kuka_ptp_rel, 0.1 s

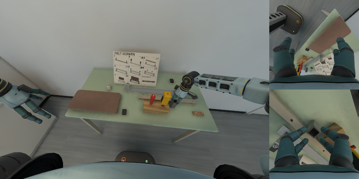R joints 94 48 -122 86 -84 61 77, 508 -290 106, 0 0 -100, -75 66 0, 34, tips 19 -25 131, 19 25 131, -19 25 131, -19 -25 131. L joints 115 115 -97 127 -82 101 50, 302 429 312, 10 -14 -98, 82 58 0, 112, tips 19 66 131, 19 -66 131, -19 -66 131, -19 66 131. Torso joints 763. Base. Camera 128 5 677, 63 3 -78, 5 -100 0

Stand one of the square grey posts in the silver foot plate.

R: PTP_REL {A1 -0.92, A2 -0.47, A3 -0.03, A4 -0.80, A5 -0.09, A6 -0.69, A7 -0.28}
R: GRIP(33.4)
